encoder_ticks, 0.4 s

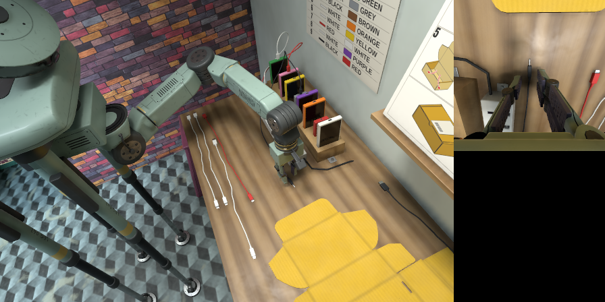R joints -28 103 90 102 77 87 9, 686 -206 38, 0 0 -100, -99 -13 0, 29. Torso joints 596. Base. Camera 497 -696 798, 3 66 -75, 94 -28 -20
1735,3218,3075,3207,2928,3038,2145,29,596,0,0,2048

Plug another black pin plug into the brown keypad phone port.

1733,3208,3087,3214,2943,3024,2140,15,596,0,0,2048
